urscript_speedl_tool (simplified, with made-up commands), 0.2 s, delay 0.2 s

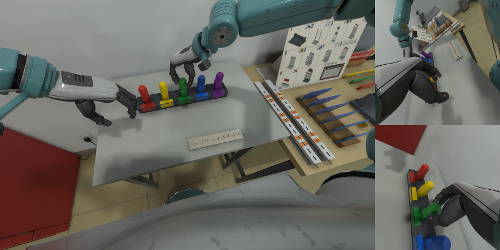R -17 328 375, 0 100 -1, -87 1 50, 33, tips 15 23 124, 24 70 126, 6 71 125. L -177 270 178, 0 100 0, -88 0 -48, 45, tips 15 -17 124, 23 -77 125, 6 -77 125. Base. Camera 423, 0 87 50, 100 0 0

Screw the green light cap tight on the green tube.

right: speedl(in_tool([-0.001, 0.001, -0.002, 0.01, 0.00, -1.49]), a=5)
right: rq_move(169)
right: set_thumb([0.000, 0.000, 0.000])
right: set_index([0.000, 0.000, 0.000])
right: set_middle([0.000, 0.000, 0.000])
left: speedl(in_tool([0.000, 0.000, 0.000, 0.00, 0.00, 0.00]), a=5)
left: rq_move(135)
left: set_thumb([0.000, 0.000, 0.000])
left: set_index([0.000, 0.000, 0.000])
left: set_middle([0.000, 0.000, 0.000])
set_base([0.000, 0.000, 0.00])
